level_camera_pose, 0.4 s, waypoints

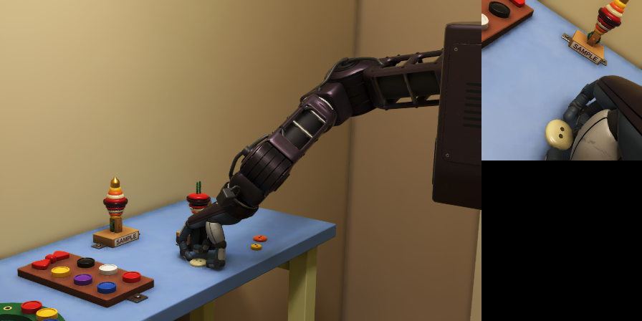R -60 427 1126, -12 98 -14, -76 0 65, 19, tips 13 17 90, 14 62 91, 5 37 62, -8 34 56, -18 33 50. Camera 424, 0 22 98, 100 -2 0
R485607531488598486424500565019t500500500i500500500m500500500r500500500l500500500

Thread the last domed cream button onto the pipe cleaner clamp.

R485607531488598486424500565014t501504501i501496501l500501499
